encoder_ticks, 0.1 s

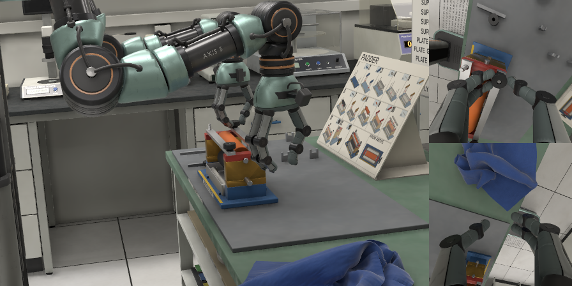R joints 2 23 107 24 -108 166, 420 -339 1016, 0 0 -100, -93 -36 0, 36, tips 0 -27 145, 12 26 147, -12 26 147. L joints 10 -1 93 -1 -104 -164, 473 229 973, 0 0 -100, 96 28 0, 22, tips 0 20 145, 12 -18 147, -12 -20 147. Torso joints 924. Base. Camera 84 -1488 1332, 19 96 -23, 98 -20 -5
2072,2311,3269,2321,820,3932,36,0,-27,145,12,26,147,-12,26,147,2165,2033,3111,2033,870,182,22,0,20,145,12,-18,147,-12,-20,147,924,0,0,2048

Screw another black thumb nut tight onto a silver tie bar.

2072,2311,3269,2321,820,3932,36,0,-26,145,12,26,147,-12,26,147,2163,2032,3111,2032,871,468,28,0,22,145,12,-22,147,-12,-23,147,924,0,0,2048
